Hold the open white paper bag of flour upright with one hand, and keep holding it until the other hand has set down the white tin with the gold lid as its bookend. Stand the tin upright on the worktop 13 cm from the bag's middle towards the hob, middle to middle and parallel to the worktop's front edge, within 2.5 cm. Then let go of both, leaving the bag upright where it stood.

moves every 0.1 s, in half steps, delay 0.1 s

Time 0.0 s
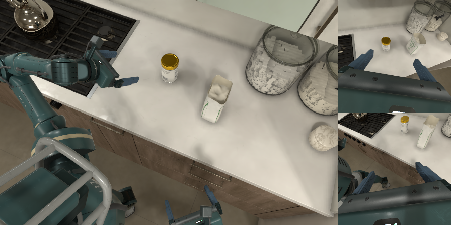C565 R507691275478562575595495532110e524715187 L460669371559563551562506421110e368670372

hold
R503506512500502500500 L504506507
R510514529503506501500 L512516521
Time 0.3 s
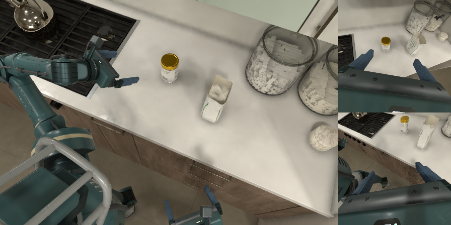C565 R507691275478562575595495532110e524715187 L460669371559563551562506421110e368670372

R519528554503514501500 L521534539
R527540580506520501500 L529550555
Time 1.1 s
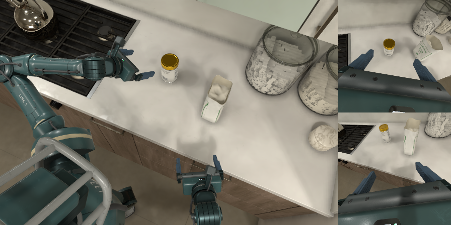C565 R518708308499556583600496504110e522723204 L472692391557562554566505425110e366671371

R535548599507526500500e474528570 L524586544499490496500
R535548599508526502500 L523588542502490496500
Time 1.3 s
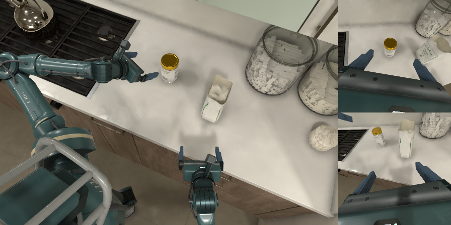C565 R521713319507554584600496495110e521726210 L474701396556561555568503427110e368671372

R535550599507526503500 L522588541502490496500
R537550598507526503500 L521588539501490497500
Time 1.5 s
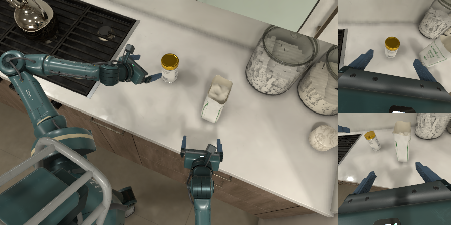C565 R525718329514552584599497486110e518729218 L477710400555560558571503429110e371671374

R535550597507526500500 L524586539499490496500
R535550597507526500500 L526584543499490496500
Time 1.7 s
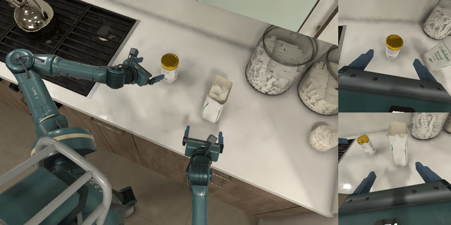C565 R528723339521551584597498477110e515730225 L479719404554560560573502432110e375673377

R533546586506522501500 L526574543501490497500
R529538572506518501500 L524558537501492497500
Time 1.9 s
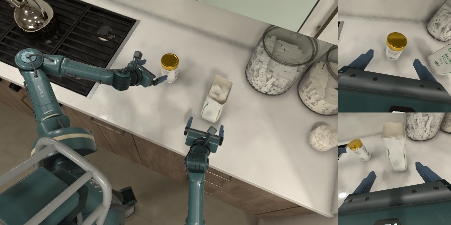C565 R532728349528549583595499469110e511731233 L482728409553559561576500435110e379677380

R522526550506512501500e488486539 L521538527
R515516533503508501500e501480523 L515522519
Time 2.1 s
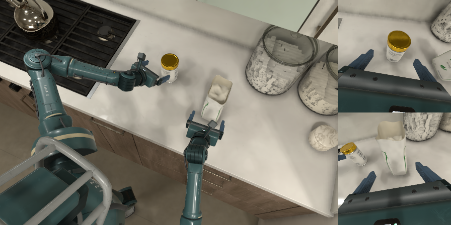C565 R534732356532548582593500464110e507730239 L484734413552558563577500437110e383680382

R510508515e505484511 L508510512
R504502507
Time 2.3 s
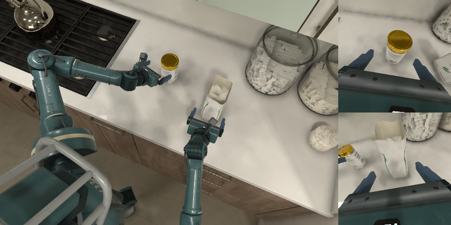C565 R536734359534547581592500462110e507728242 L486736414552558563578500437110e385682383

hold
R500500500
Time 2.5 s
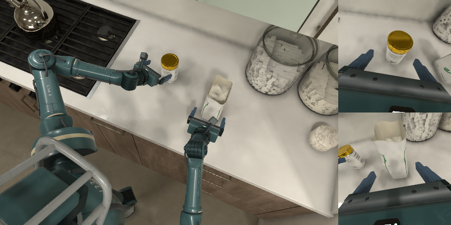C565 R536734359534547581592500461110e508727243 L486736415552558563577500437110e386682384

hold
R503506505e506494501 L507504500
R509514513e511482505 L518512502
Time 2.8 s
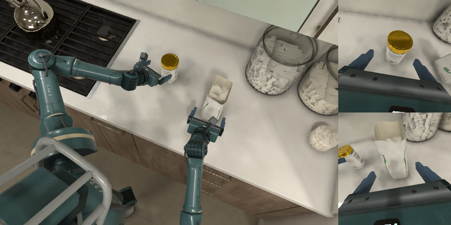C565 R536734359534547581592500462110e508727243 L486736415552558563577500437110e386682384

R515522526e512470514 L531524513
R519528536e505466526 L535532524
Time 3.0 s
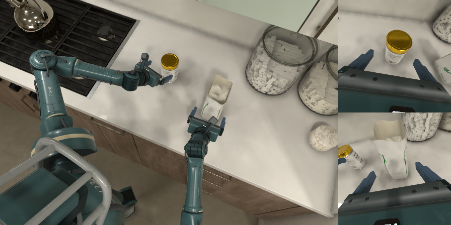C565 R537735360534547581592500461110e509726243 L487737415552558563577500437110e387684384

R520530542e498462533 L535538532503500501500
R520530544e490460543 L534536537
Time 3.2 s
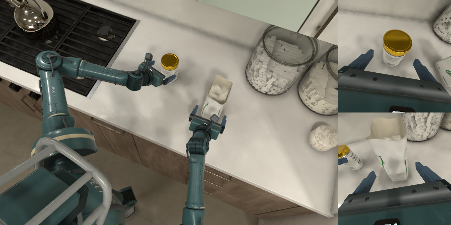C565 R539738364534547581592500462110e509722246 L491740417552558563577500437110e391687385

R520526542e482462545 L530534538
R517524537500500500497 L525530534500500500497
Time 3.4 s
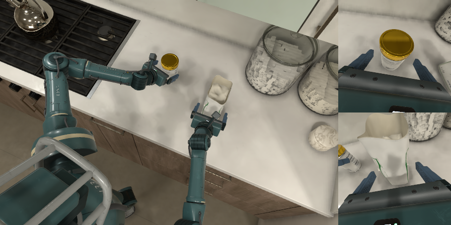C565 R541741368534547582592500462110e508718250 L495744421551557564577501437110e395690386

R512516528 L519522526
R508510519502500499497 L514514517500500500497
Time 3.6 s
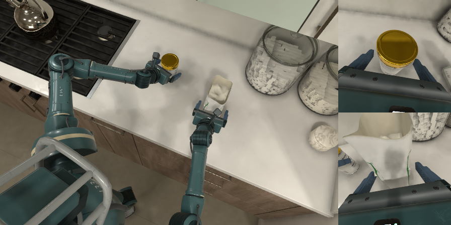C565 R543744372534547582592500462107e506714255 L498747425551558564577501437107e398693387

R504504509 L508506509
R502502503500500500497 L502502503500500500497
